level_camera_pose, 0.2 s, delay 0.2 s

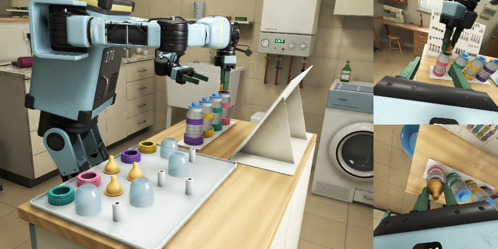R 161 253 1309, 1 100 -1, 14 -1 -99, 35. L 72 255 1417, 84 18 -51, -52 1 -85, 74. Base. Camera 416, 1 31 95, 100 -5 0
R540563577501600499514499401035 L518564604584518449448501415074 B500500500

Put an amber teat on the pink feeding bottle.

R540566577501600499514499401025
